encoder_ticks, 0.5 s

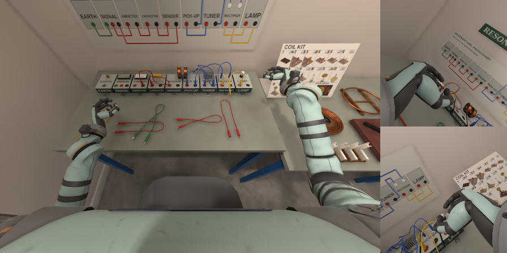R joints 18 38 3 103 44 -43 98, 591 -339 215, 68 68 -27, 71 -71 0, 12, tips 14 22 91, 14 57 91, 5 37 62. L joints -15 24 4 130 15 -23 112, 429 285 203, 76 -65 0, -65 -76 -1, 11, tips 15 -23 90, 14 -57 91, 5 -37 62. Torso joints 285. Base. Head 0 55. Camera 99 -8 577, 51 1 -86, 0 -100 -1
2248,2477,2084,3215,2552,1561,3159,12,14,22,91,14,57,91,5,37,62,1881,2321,2093,3533,2221,1782,3321,11,15,-23,90,14,-57,91,5,-37,62,285,0,0,2048,2048,2675

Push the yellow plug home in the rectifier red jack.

2247,2478,2084,3215,2553,1563,3158,12,15,22,90,14,56,91,5,37,62,1881,2319,2092,3535,2220,1780,3321,12,14,-23,90,14,-57,91,5,-37,62,285,68,85,2046,2048,2674
